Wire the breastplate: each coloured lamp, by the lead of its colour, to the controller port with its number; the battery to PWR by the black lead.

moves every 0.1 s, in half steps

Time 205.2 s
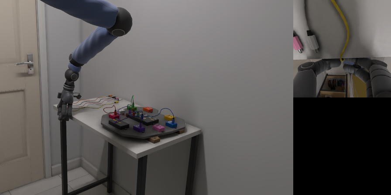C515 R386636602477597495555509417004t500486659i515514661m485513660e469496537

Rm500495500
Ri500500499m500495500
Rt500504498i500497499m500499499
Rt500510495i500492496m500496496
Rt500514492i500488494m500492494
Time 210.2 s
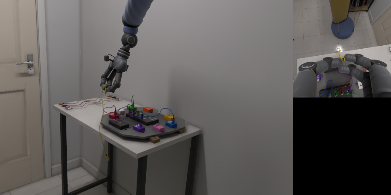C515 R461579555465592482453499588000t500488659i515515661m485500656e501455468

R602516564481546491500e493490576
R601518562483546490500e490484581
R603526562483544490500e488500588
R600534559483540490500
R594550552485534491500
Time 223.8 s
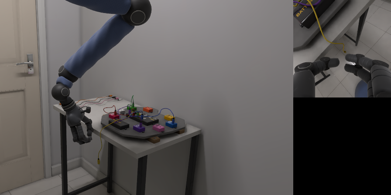C515 R439634537544588517489524403013t500482658i515517660m485517660e487486511

R498612499e478570502
R498600499500498500500e495574456
R498578499e503566433
R499554496e505546441
R498526501e505520464
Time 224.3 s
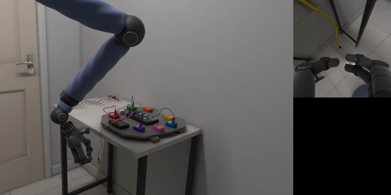C515 R439661536546587517497521402013t500482659i515517660m485517660e483506504

R498508501e504502484
Re505492495
hold
R498496501
hold
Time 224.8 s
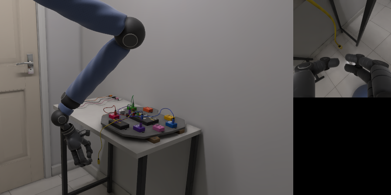C515 R439663536545587518497521402013t500482658i515517660m485517660e484506502

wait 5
R498498501
hold
hold
hold
R507504504e506500484
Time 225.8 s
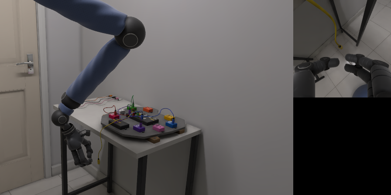C515 R440663537545587518497522402013t500482658i515517660m485517660e484506502

R520510507499500502500e511502462
R529514507e516500452
R531512508501500504500e514498453
R527508509e511498462
R525504510e509498471
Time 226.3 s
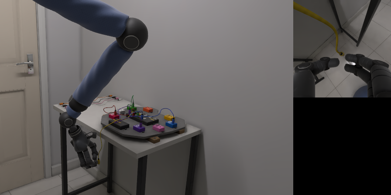C515 R447667539543588517496521402013t500482659i515517660m485517660e486507492

R517500510500500500500e507500478
R510500506e505502478
R504498501e502502485
hold
hold
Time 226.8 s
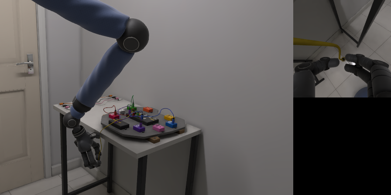C515 R450667540543589517496521402013t500482658i515517660m485517660e487508487

Rt500505500i500495500m500495500
Rt500506500
Ri500494500m500495500
Rt500504500i500494500m500495500
Rt500503500i500494500m500495500
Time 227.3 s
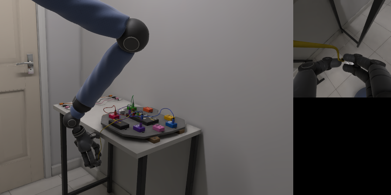C515 R450667540543589517496521402001t500487659i515511661m485512660e487508487

Rt500503500m500495499
Rt500501499i500498499m500498499
Rt500507496i500493496m500494497
Rt500512492i500489493m500491495
Rt500514491i500488492m500490494
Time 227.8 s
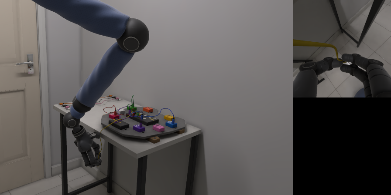C515 R450667540543589517496521402000t500490658i515508660m485506659e487508487

Ri500488493m500492495
Rt500510494i500491495m500492496
Rt500506497i500496499m500494498
Rt500503499i500499501m500496499
Rt500499501i500504502m500500501
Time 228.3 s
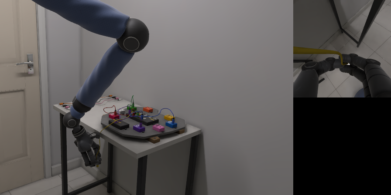C515 R450667540543589517496521402000t500495656i515501657m485504658e487508487

Rt500499501i500504502m500500501
Ri500503501
Rt500501500i500502501m500499500
Rt500497500i500505501m500503500
Rt500491502i500511502m500509501
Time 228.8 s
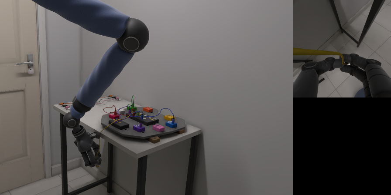C515 R450667540543589517496521402000t500494657i515503658m485505659e487508487

Rt500487502i500514502m500512501
Ri500512502
hold
hold
hold
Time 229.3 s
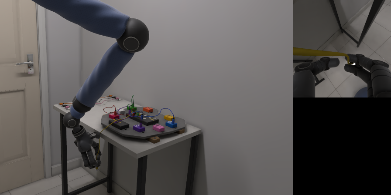C515 R450667540543589517496521402013t500482659i515517660m485517660e487508487

hold
hold
R488494495
R477492490
R467492486
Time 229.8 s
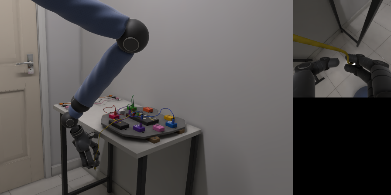C515 R448667539543589517496521402013t500481659i515517660m485517660e487508487

R463490485
R465490486
R472492489
R484494494
R493496496
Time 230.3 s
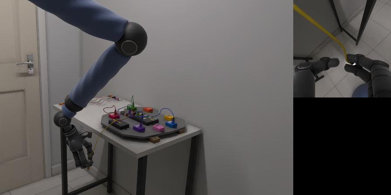C515 R440665536543589517496521402013t500481659i515517660m485517660e486511487

hold
hold
hold
hold
hold
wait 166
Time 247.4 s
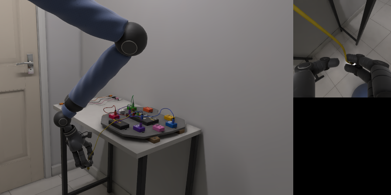C515 R440665536543589517496521402013t500481659i515517660m485517660e486511487

R506496498
R514496496
R519496495
R519496495
R522496496
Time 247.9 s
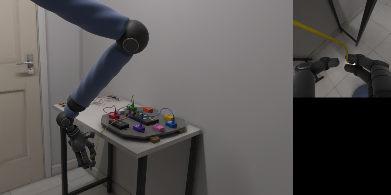C515 R444665536543589517496521402013t500481659i515517660m485517660e487509485

R524496496e510488477
R521496503e509494471
R519498508e506498476
R509496518e500502492
R502496522
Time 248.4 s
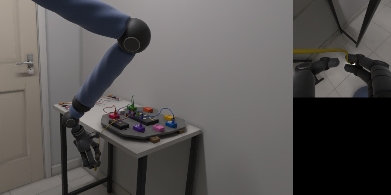C515 R450665537543589517496521402013t500481659i515517660m485517660e488508481

R500496523
R500498515
R498498507
R497496503
hold
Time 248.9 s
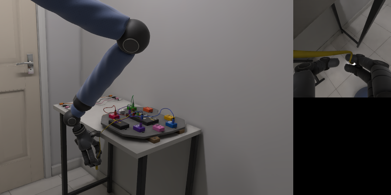C515 R450665540543589517496521402013t500481659i515517660m485517660e488509482

hold
hold
hold
hold
R497498497t500493500i500507500m500507500
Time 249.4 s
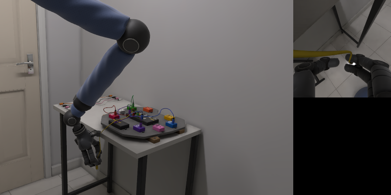C515 R450665541543589517496521402013t500481659i515518660m485517660e488509482

R498498492t500485501i500515500m500516500
R499496490t500481505i500522509m500523509
R499496490t500483509m500518510
R498498492i500511507
R497498490
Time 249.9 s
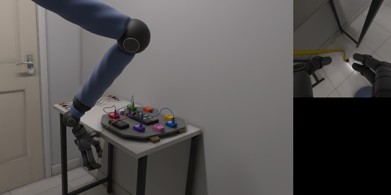C515 R450665539543589517496521402059t500459667i515540669m485541670e488508481

R499496490t500499501
R499496490
R500498492
R498498492
R498496492t500499500
